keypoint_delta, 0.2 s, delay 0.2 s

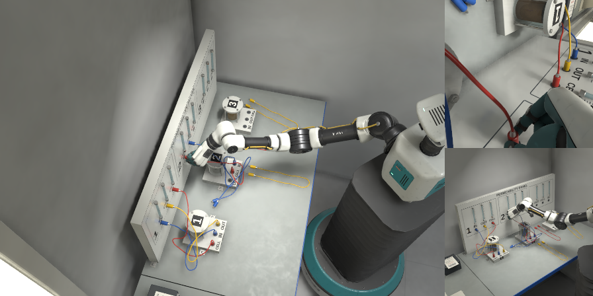R -163 1572 942, -74 57 35, -22 29 -93, 0, tips 18 37 124, 16 59 126, 7 45 63, -10 43 56, -22 42 51. Base. Camera 1762, -1 85 53, 100 1 0

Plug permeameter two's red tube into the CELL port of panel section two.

R501502503495497498497494506t500499500i500501500r500500499l500500500 B500500500
